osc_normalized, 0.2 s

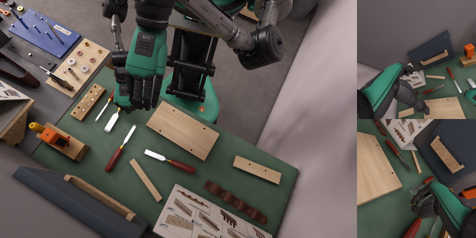R 420 -186 894, 0 0 -100, 97 23 0, 0, tips 15 38 124, 24 53 126, 7 52 125, -10 40 64, -21 39 57. L 493 -62 1293, 0 0 -100, -100 0 0, 96, tips 15 12 123, 21 -106 124, 4 -106 125, -13 -107 122, -28 -104 102. Base. Camera 714 62 1732, -33 -5 -94, -25 97 4

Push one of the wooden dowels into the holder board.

[-0.085, 0.283, -0.003, 0.000, 0.000, 0.000, 1.00, 0.000, 0.000, 0.000, 0.000, 0.000, 0.000, 0.000, 0.000, 0.000, 0.000, 0.000, 0.000, 0.000, 0.000, 0.000, 0.000, 0.000, 0.000, 0.000, 0.000, 0.000, -1.00, 0.000, 0.000, 0.000, 0.000, 0.000, 0.000, 0.000, 0.000, 0.000, 0.000, 0.000, 0.000, 0.000, 0.000, 0.000, 0.000, 0.000, 0.000]
